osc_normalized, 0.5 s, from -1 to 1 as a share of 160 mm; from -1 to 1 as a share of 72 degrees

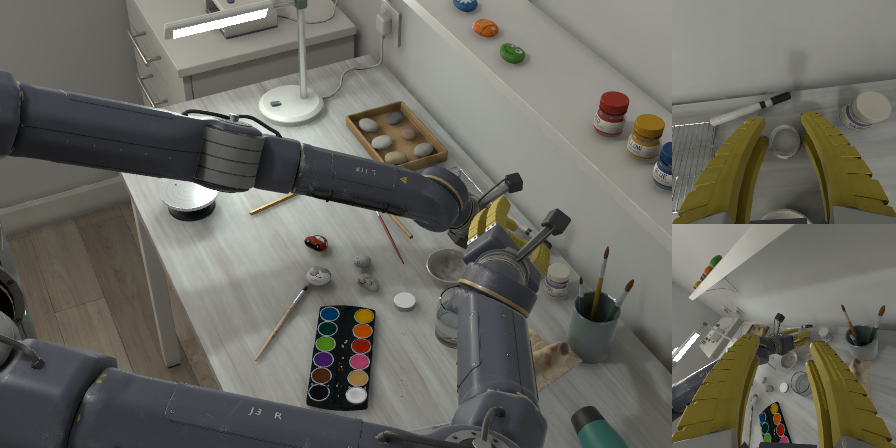R 741 -67 289, 62 70 -36, 40 -67 -63, 63. L 911 134 32, 73 -1 -69, -1 -100 0, 45. Camera 128 -846 1168, 30 68 -67, 91 -41 -1

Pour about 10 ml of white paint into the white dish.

[0.000, 0.001, 0.000, 0.000, 0.000, 0.000, -0.13, 0.000, 0.001, 0.000, 0.000, 0.000, 0.000, 0.50]
